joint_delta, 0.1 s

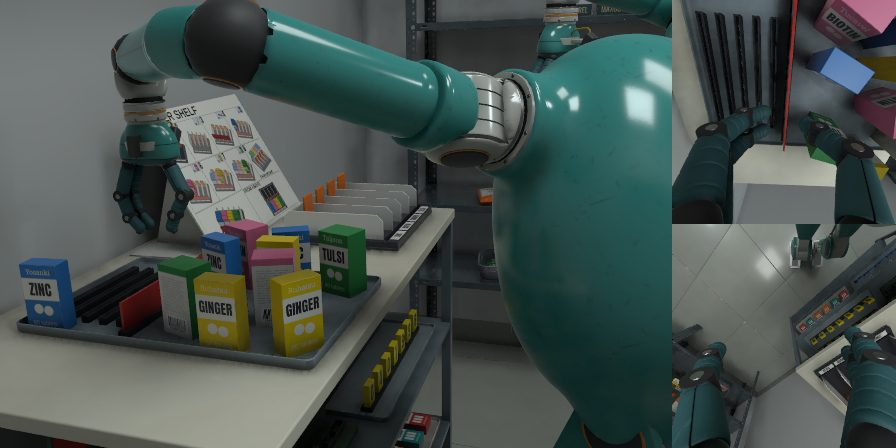R joints 113 83 -53 131 125 -103 -9, 310 -206 247, 0 -1 -100, 0 100 -1, 126, tips 0 -75 146, 12 74 147, -12 74 147. L joints 84 117 -70 98 -70 85 -137, 369 556 139, 0 0 -100, -77 -64 0, 29, tips 0 24 145, 12 -22 147, -12 -23 147. Torso joints 439. Base. Camera -626 830 400, 83 -48 -27, -51 -86 -4

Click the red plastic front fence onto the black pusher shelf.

L480495483510496460498491t500495500i500506500m500505500
